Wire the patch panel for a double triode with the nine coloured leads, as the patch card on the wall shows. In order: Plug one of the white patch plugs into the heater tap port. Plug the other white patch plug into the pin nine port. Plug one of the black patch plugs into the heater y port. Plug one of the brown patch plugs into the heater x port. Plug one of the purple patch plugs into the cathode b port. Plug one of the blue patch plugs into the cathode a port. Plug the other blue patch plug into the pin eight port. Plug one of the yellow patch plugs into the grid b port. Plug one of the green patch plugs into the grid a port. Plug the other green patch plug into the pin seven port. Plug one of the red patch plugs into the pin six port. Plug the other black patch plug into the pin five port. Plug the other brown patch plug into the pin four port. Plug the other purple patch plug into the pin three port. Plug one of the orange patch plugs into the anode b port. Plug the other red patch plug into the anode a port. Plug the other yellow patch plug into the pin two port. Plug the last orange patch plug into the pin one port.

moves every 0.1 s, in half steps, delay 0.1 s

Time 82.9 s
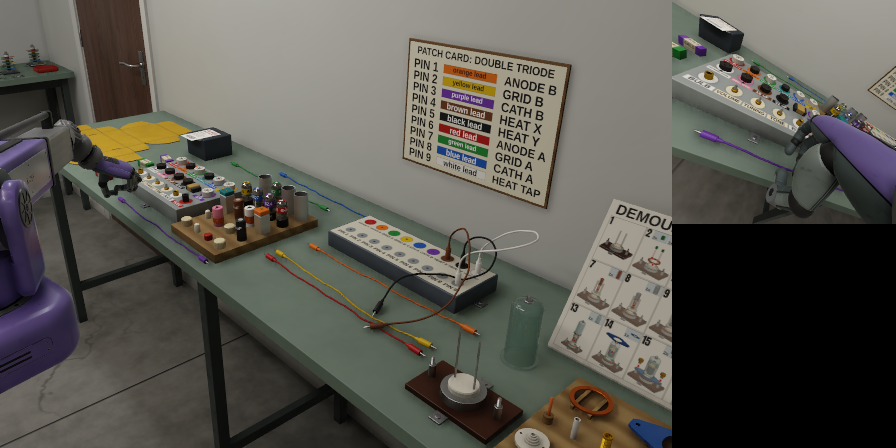C526 R355661627499599513588495547007t517529604i518567605m506536587r491532579l482532570e339609577

B523527500
B512515500
hold
hold
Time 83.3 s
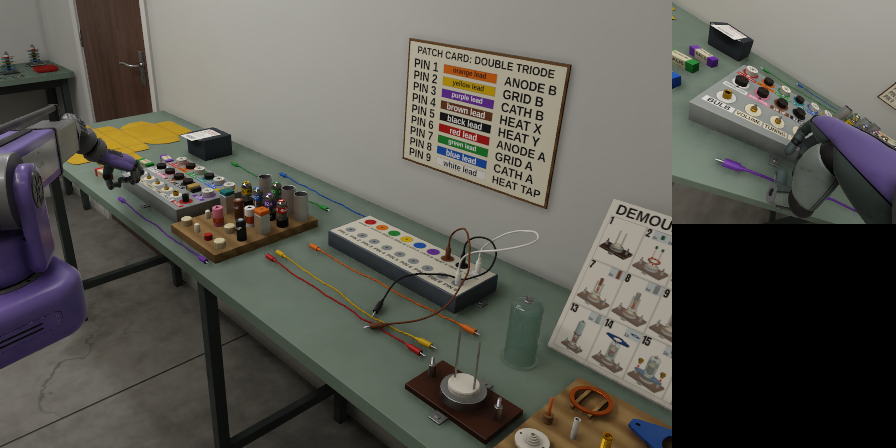C526 R353661640499599513588495547007t517529604i518567605m506536587r491532579l482532570e336609592

hold
hold
hold
hold
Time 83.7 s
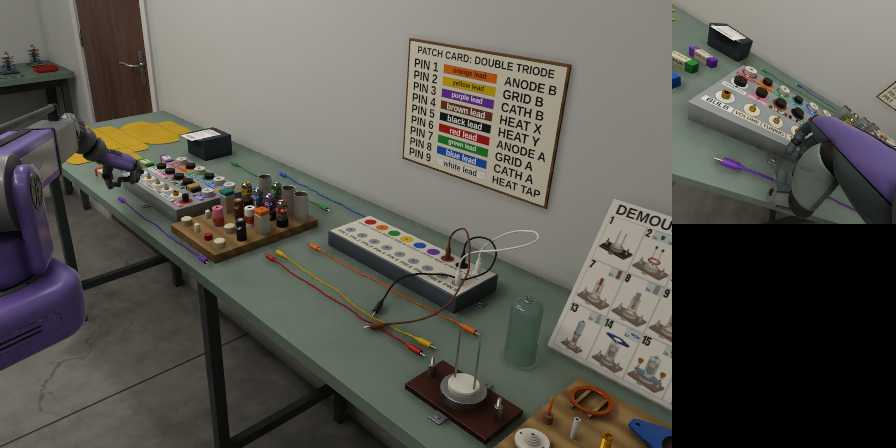C526 R353661639499599513588495547007t517529604i518567605m506536587r491532579l482532570e336609592

hold
R490502512500494500500
R477508529500488500500
R463518547502478500500
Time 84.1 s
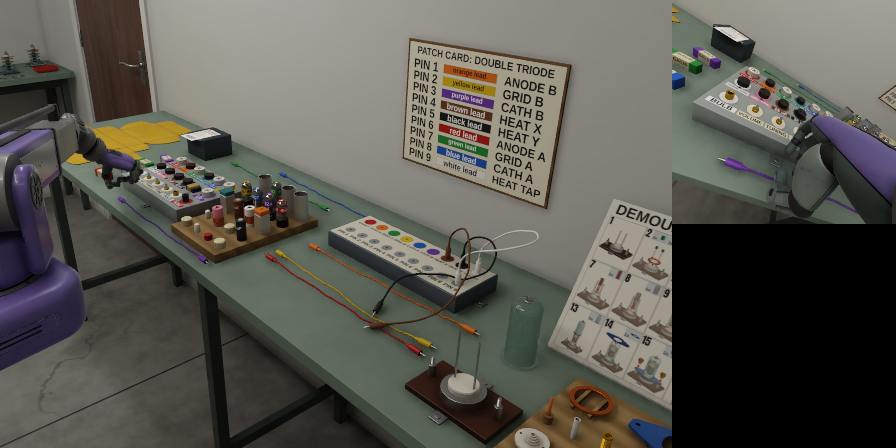C526 R352661641498599513587495550007t517529604i518567605m506536587r491532579l482532570e336609592

R459526555502472500500
R469534541502476500500
R482536522500484500500
R494522506
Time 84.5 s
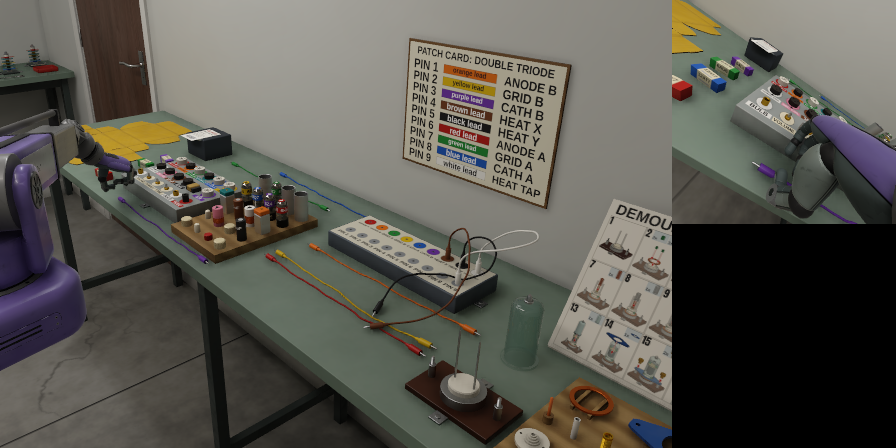C526 R345668650497599513578494563007t517529604i518567605m506536587r491532579l482532570e333614599

R498508500
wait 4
R502498498
R504498498
hold
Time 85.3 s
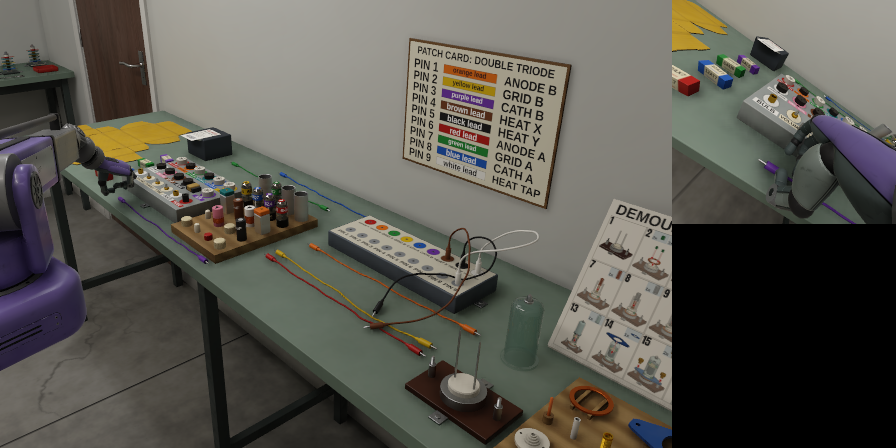C526 R344670651496599513576495564007t517529604i518567605m506536587r491532579l482532570e332617599

hold
hold
R500500498
R500504498
R500508498
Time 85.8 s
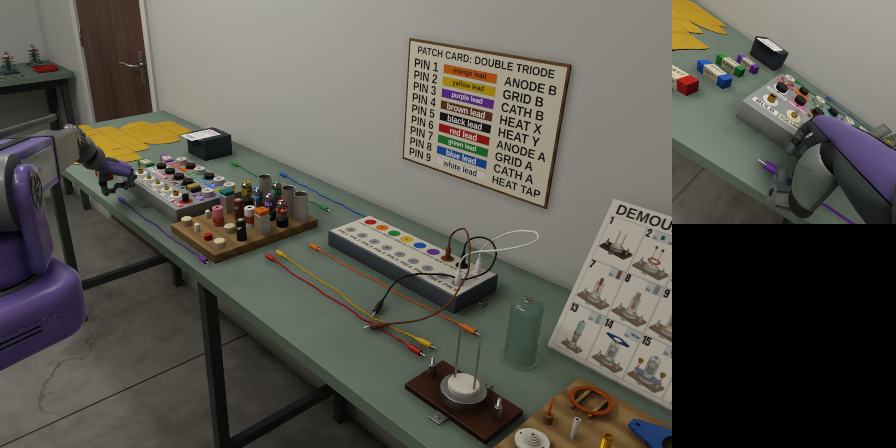C526 R344670651496599513576495564007t517529604i518567605m506536587r491532579l482532570e333617599

R500510498
R502510498
R502508498
R502508498
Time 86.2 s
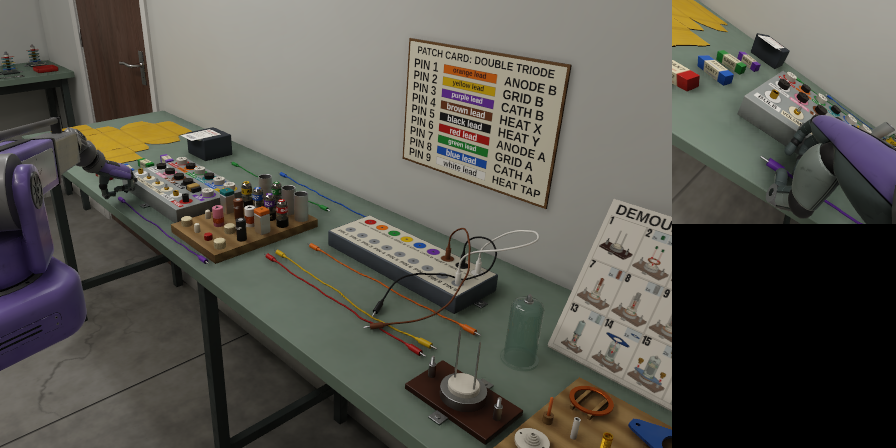C526 R344673651496599513576495564007t517529604i518567605m506536587r491532579l482532570e333619599

R500510498
R500510498
R500510498
R502512498
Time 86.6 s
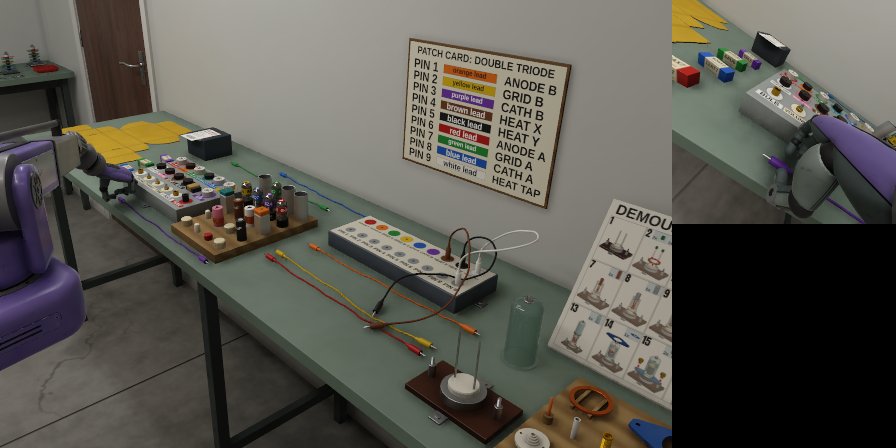C526 R344675651497599513576494564007t517529604i518567605m506536587r491532579l482532570e333621599

R502498500500500500500
hold
Ri500499500
hold
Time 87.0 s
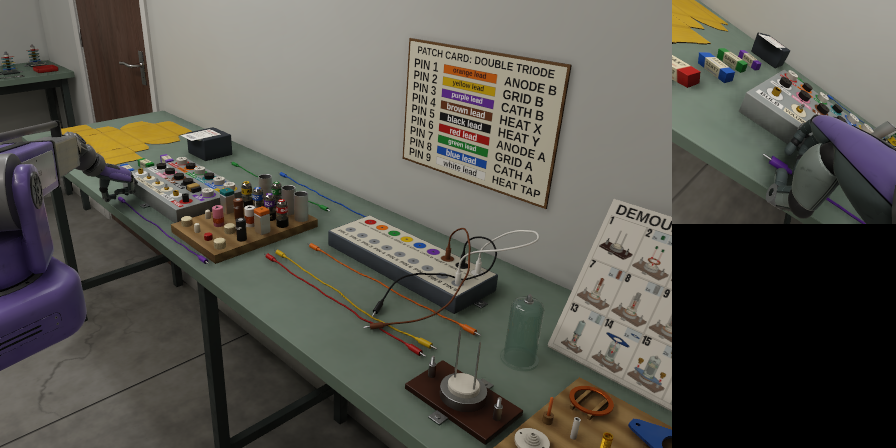C526 R344675651497599514576493564007t517529604i518567605m506536587r491532579l482532570e332622599

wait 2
R502496498498500502500
R502476498
R502456498
R502460498
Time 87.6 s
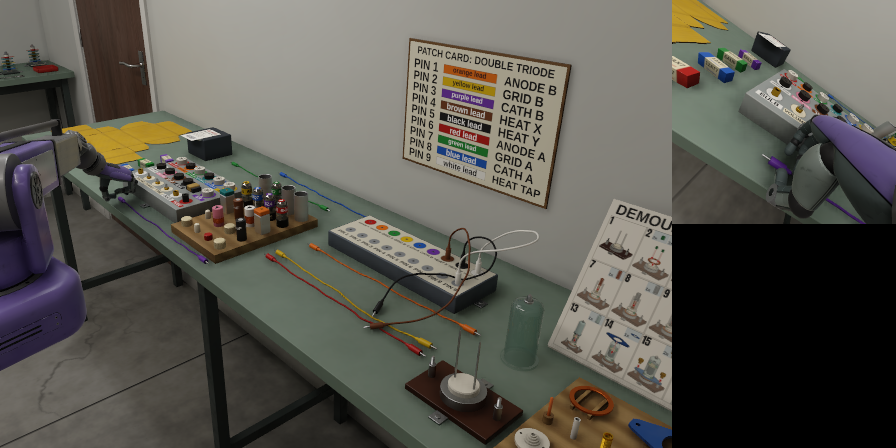C526 R344673651496599513576495564007t517529604i518566605m506536587r491532579l482532570e333620600

hold
hold
hold
hold
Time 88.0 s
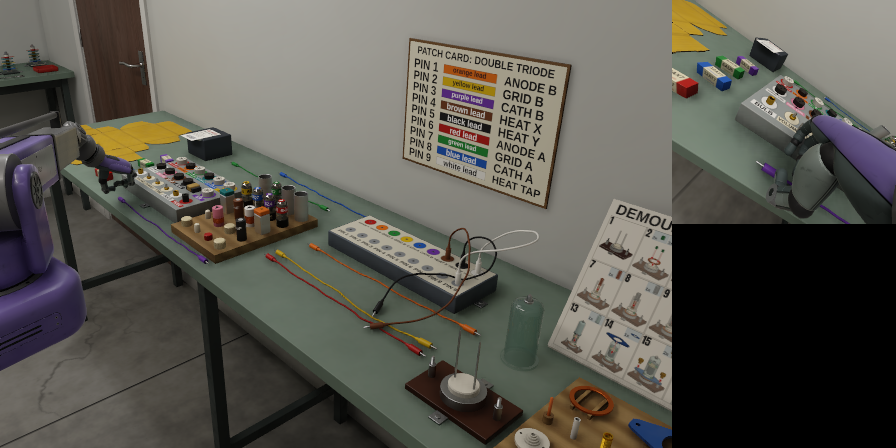C526 R344669651496599512576495564007t517529604i518566605m506536587r491532579l482532570e333616600

R508490484500504500500
R519482472500506502500
R531472457500510502500
R539468451500514502500
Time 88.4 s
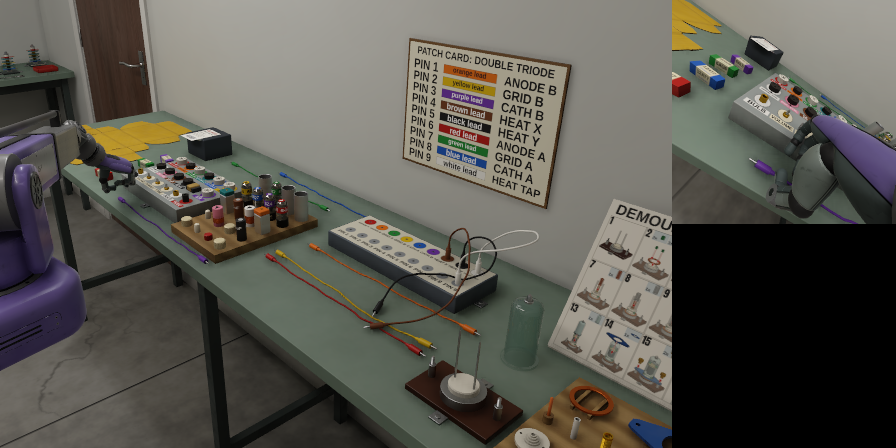C526 R347667648496599512578495562007t517529604i518566605m506536587r491532579l482532570e334614597

R535468453498514500500
R527476463498510500500
R514486478
hold
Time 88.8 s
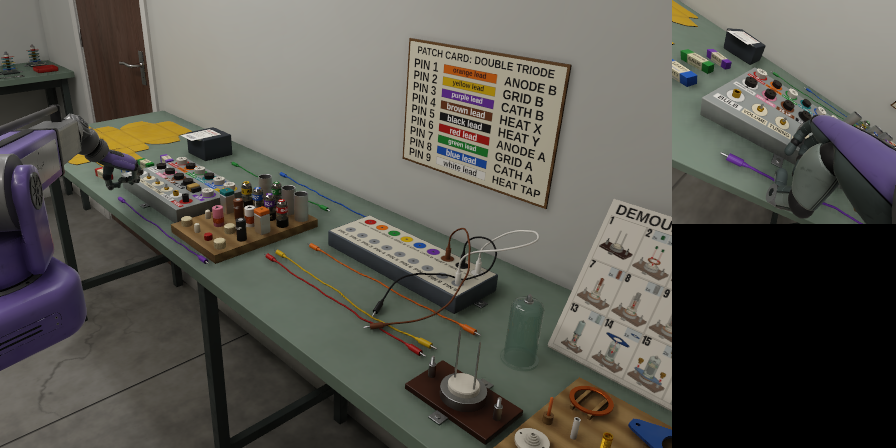C526 R353661639496599512583496556007t517529604i518566605m506536587r491532579l482532570e338609590

hold
hold
hold
R490502514
R477508529502500500500
